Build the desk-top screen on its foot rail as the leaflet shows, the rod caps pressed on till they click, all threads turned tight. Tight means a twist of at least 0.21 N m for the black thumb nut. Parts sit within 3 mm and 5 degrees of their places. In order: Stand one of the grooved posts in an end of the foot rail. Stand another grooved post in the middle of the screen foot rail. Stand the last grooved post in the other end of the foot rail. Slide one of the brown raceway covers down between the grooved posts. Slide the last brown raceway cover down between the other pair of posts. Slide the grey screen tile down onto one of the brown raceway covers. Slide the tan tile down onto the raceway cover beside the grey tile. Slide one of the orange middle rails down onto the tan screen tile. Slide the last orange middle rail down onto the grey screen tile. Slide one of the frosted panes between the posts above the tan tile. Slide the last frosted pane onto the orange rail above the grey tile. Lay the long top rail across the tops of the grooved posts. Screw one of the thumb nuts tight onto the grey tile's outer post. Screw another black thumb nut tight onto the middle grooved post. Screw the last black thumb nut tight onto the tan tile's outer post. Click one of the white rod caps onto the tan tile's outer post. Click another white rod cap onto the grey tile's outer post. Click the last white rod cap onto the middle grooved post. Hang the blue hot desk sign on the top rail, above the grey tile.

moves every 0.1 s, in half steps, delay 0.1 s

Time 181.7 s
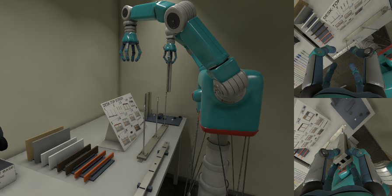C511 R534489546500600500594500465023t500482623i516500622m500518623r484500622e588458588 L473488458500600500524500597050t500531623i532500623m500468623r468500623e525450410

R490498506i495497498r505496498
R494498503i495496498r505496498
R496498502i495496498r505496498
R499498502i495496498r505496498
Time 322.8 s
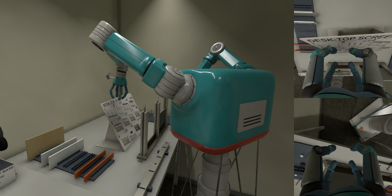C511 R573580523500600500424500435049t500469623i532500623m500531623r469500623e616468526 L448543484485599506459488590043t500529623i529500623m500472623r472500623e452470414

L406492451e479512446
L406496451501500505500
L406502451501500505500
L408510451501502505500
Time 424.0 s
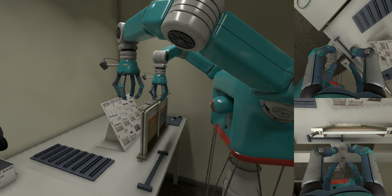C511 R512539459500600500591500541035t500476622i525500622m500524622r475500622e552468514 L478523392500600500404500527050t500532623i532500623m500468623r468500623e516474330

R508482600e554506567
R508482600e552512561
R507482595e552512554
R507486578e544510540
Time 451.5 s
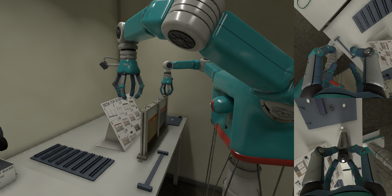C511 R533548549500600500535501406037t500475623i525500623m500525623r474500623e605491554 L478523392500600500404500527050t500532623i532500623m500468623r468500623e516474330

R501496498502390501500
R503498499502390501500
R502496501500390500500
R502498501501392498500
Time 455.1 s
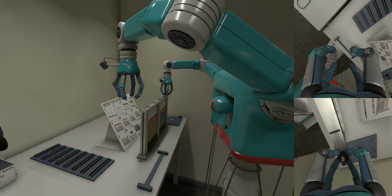C511 R533548548500600500507500600021t500483622i517500622m500517623r483500622e605491554 L478523391500600500404500527050t500532623i532500623m500468623r468500623e516474330

R502496501500608500500
R503496499500608500500
R503496499499606502500
R503496499499606502500
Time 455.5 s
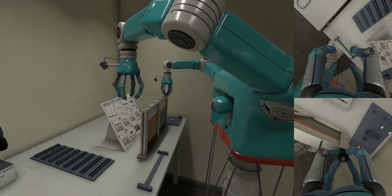C511 R533548548500600500571500571021t500483623i517500623m500517623r483500622e605491554 L478523391500600500404500527050t500532623i532500623m500468623r468500623e516474330

R503496499500606500500
R503496499500606500500e501494498
R503496499500608500500t500511495i485499492m500484492r514499493
R503496499499608502500
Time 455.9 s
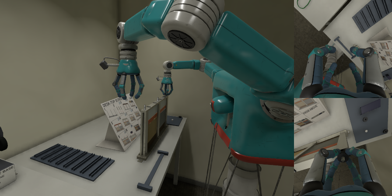C511 R533548548500600500600500498021t500483623i517500623m500517623r483500622e605490554 L478523392500600500404500527050t500532623i532500623m500468623r468500623e516474330

R503496499499606502500
R501496498500606500500
R501496498500606500500i486499493m500485493r514499494
R501496498499606502500t500511495i486499493r513499494
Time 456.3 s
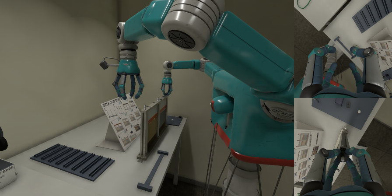C511 R533548548500600501567500426021t500483623i517500623m500517623r483500622e605490554 L478523392500600500404500527050t500532623i532500623m500468623r468500623e516474330

R503496499499608502500i486499493r513499494
R501498498500608500500t500510495i486499493r513499494
R501498498498606499500i487499494m500486494r513499494e497494498
R501496498498606499500i487499494r512499494
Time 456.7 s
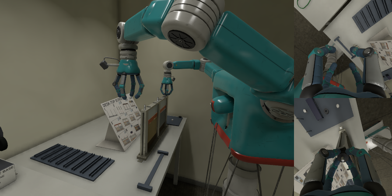C511 R533548548500600501493501400021t500483623i517500623m500517623r483500623e605491554 L478523392500600500404500527050t500532623i532500623m500468623r468500623e516474330

R501496498500606500500i487499494r512499494
R501498498500606500500i487499494r512499495
R503498499499600502500i488499494m500487494r511499495
R503498499500562500500t500509496i488499494r511499495
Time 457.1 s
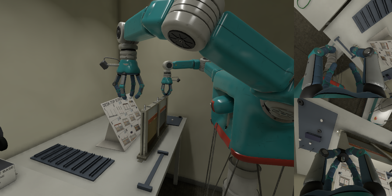C511 R533548548501600500423501436021t500483623i517500623m500517623r483500623e605490553 L478523392500600500404500527050t500532623i532500623m500468623r468500623e516474330

R501498498500522500500i488499495r511499495
Ri488499495r511499495
Rt500510495i488499494r512499494
Rt500508496i490499495m500489495r510499495
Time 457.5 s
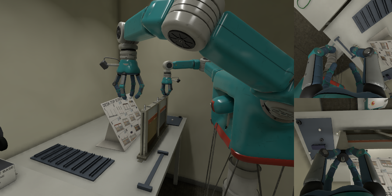C511 R533548548500600500408500460021t500483623i517500623m500517623r482500623e605490553 L478523392500600500404500527050t500532623i532500623m500468623r468500623e516474330

R502496501500496500500t500503499i497500499m500496499r503500499
R502496501500490500500t500499500i501500500m500501500r499500500
R501498498500484500500t500498500i502500500m500502500r498500500
R501498498500470500500t500497500i503500500m500503500r497500500
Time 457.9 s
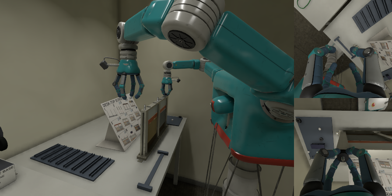C511 R533548548500600500411500455024t500482623i519500623m500519624r481500623e605490553 L478523391500600500404500527050t500532623i532500623m500468623r468500623e516474330

R502498501500438500500t500496500i504500500m500504500r496500500
R502496501500408500500t500494500i506500500m500506500r494500500
R503496499502394501500
R503498499502390501500r497500500
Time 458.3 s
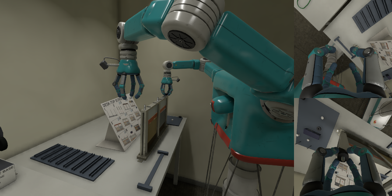C511 R533548548500600500446500416033t500476623i523500623m500523623r477500623e605490553 L478523391500600500404500527050t500532623i532500623m500468623r468500623e516474330

R500498500500390500500
R500496500501392498500
R503496499502390501500e501494498
R503498499502390501500
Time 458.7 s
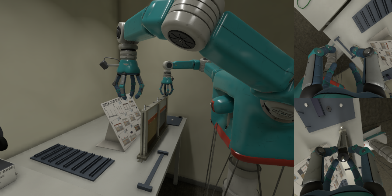C511 R533548548500600500526500403037t500474623i525500623m500525623r475500623e605491554 L478523392500600500404500527050t500532623i532500623m500468623r468500623e516474330

R503496499500390500500
R502498501500390500500
R500498500500392500500
R501496498502392501500
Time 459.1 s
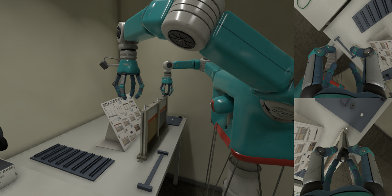C511 R533548549500600500589500454037t500474623i525500623m500525623r475500623e605490554 L478523392500600500404500527050t500532623i532500623m500468623r468500623e516474330

R503496499502390501500
R502498501500390500500
R502498501501390498500
R501498498501390498500
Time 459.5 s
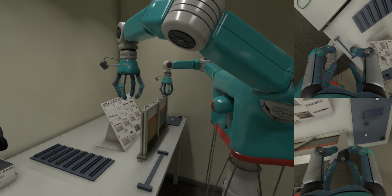C511 R533548549500600500594500535037t500474623i525500623m500525623r475500623e606491554 L478523392500600500404500527050t500532623i532500623m500468623r468500623e516474330

R501496498500390500500
R503496499500392500500e501494498
R503498499500392500500
R501496498500390500500
